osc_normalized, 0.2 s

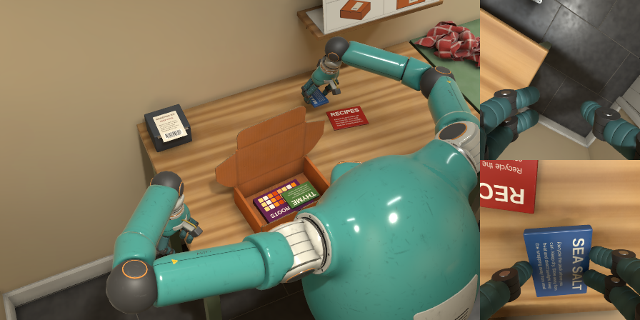R 603 -282 69, 25 2 -97, 10 99 5, 47, tips 0 -33 145, 12 33 146, -12 28 146. L 300 378 137, -1 0 -100, -35 94 0, 36, tips 0 27 146, 12 -26 147, -12 -27 147. Base. Camera -435 618 1364, 55 -32 -77, -52 -85 -2

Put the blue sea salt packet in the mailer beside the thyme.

[-0.151, 0.016, 0.075, -0.008, 0.037, 0.001, 0.49, 0.000, 0.000, 0.000, 0.000, 0.000, 0.000, 0.000, 0.000, 0.000, 0.000, 0.000, 0.000, 0.000, 0.000, 0.000, 0.43, 0.000, 0.000, 0.000, 0.000, 0.000, 0.000, 0.000, 0.000, 0.000, 0.000, 0.000, 0.000]
